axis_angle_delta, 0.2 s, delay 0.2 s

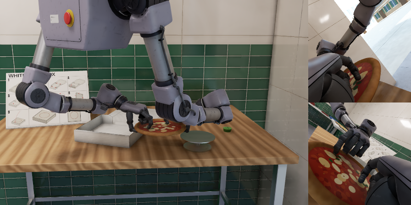R 384 -32 95, -16 38 -91, -35 84 41, 34, tips 15 13 112, 24 80 113, 5 44 74, -11 40 66, -27 38 59. L 266 31 95, 16 -37 -91, -35 84 -41, 33, tips 15 -14 111, 24 -80 112, 5 -43 74, -11 -40 66, -27 -38 59. Base. Camera -532 -830 506, 68 69 -24, 71 -70 0

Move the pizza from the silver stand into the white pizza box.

right position: 0.1 0.1 0.0; rotation: -0.77 -0.63 -0.14 0.1; gripper: 3.3; thumb: 0.0 0.1 -0.1; index: 0.0 0.0 0.0; middle: 0.0 0.0 0.0; ring: 0.0 0.0 0.1
left position: 0.1 0.1 0.0; rotation: 0.99 0.06 -0.09 0.1; gripper: 3.3; thumb: -0.1 0.0 0.0; index: 0.0 0.0 0.0; middle: 0.0 0.0 0.0; ring: 0.0 0.1 0.0; little: 0.0 0.0 0.0
base: 0.3 0.9 1.6
